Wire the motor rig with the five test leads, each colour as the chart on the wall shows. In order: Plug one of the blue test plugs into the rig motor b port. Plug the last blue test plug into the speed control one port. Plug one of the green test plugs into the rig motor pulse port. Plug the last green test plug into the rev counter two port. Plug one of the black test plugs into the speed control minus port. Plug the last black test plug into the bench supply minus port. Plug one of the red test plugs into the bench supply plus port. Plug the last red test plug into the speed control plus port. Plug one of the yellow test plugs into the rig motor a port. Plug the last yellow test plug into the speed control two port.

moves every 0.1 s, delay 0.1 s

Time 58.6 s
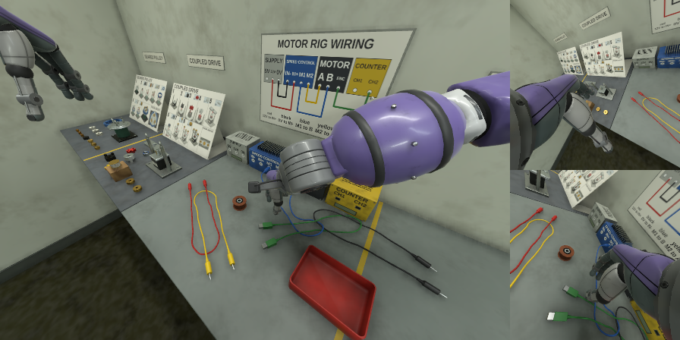C536 R515589329500600500489500599028t515525624i524569625m506569625r490540566e587511294 L420521326500600500517500401096t515512623i521394624m504394625r487393622e394528261

hold
hold
hold
hold
hold
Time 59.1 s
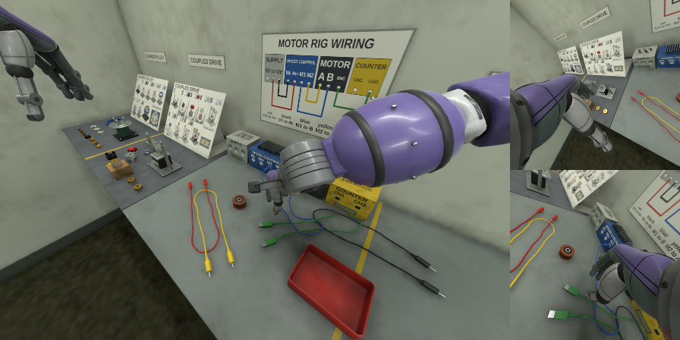C536 R515589329500600500489500599028t515525624i524569625m506569625r490540566e587511294 L420522326500600500517500401096t515512623i521394624m504394625r487393622e394528261

hold
hold
hold
hold
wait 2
R500502500
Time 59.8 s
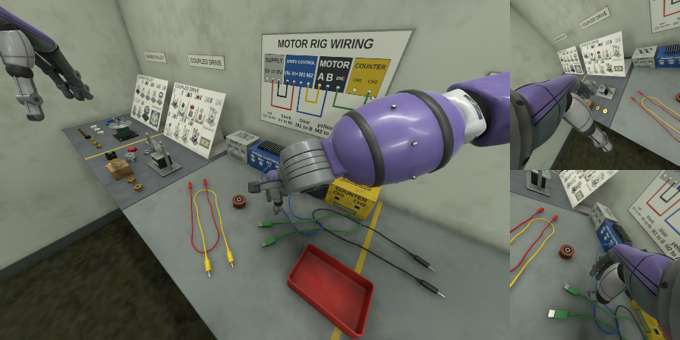C536 R515589329500600500489500599028t515525624i524569625m506569625r490540566e587511294 L420521326500600500517500401096t515512623i521394624m504394625r487393622e394528261

R498514500
R497527499
R497535499
R497536499500499500500
R498529500e499526507
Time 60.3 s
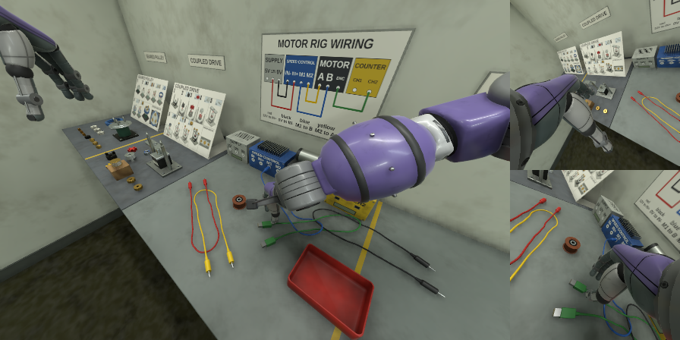C536 R514601329500600500489500599028t515525624i524569625m506569625r490540566e585517297 L420522326500600500517500401096t515512623i521394624m504394625r487393622e394528261

R500520500500500500500e501523503
R501512500e499510502
R500505500e498503501
R500503500
R500502500
